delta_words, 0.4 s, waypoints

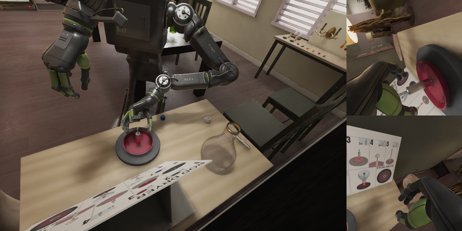R -212 288 345, -1 100 1, -42 0 -91, 19, tips 15 30 124, 24 64 125, 6 64 125, -10 40 66, -21 39 59. L -71 521 408, 11 49 -87, 99 -6 9, 71, tips 15 -5 125, 24 -91 125, 6 -91 125, -10 -41 65, -22 -39 60. Base. Camera 1379, 10 71 70, 99 -13 0

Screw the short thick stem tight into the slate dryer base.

R right 0 open 1t500500500i500500500m500499500r500500500l501500500 L up 2 near 1 tipaway 16 cw 6 tipright 5 close 24t500493500i500511500m500513500r500500500l501500499 B500500500
